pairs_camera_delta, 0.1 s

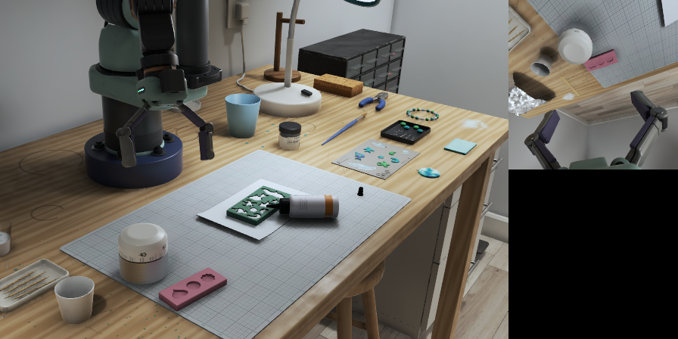R -101 -7 740, 11 99 -1, 81 -9 58, 92. Camera 1226, 4 -91 -42

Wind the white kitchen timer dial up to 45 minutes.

position x=-20 y=+22 z=+8 rotation rx=+9.5 ry=-35.0 rz=+1.5
